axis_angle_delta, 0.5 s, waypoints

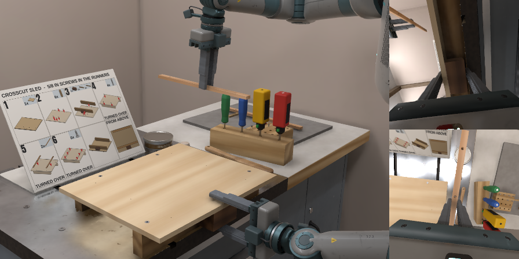R 553 -386 266, 9 -6 -99, -54 -84 0, 17. L 464 -29 43, 85 -53 0, 0 0 -100, 70. Base. Camera 310 1064 624, 18 -93 -32, -98 -19 1

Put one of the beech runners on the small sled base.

right position: 4.9 21.6 -0.1; rotation: 0.17 -0.04 0.98 1.4; gripper: 0.0
left position: 0.0 0.0 0.0; rotation: -0.75 -0.43 -0.51 0.1
base: 0.0 0.0 0.0
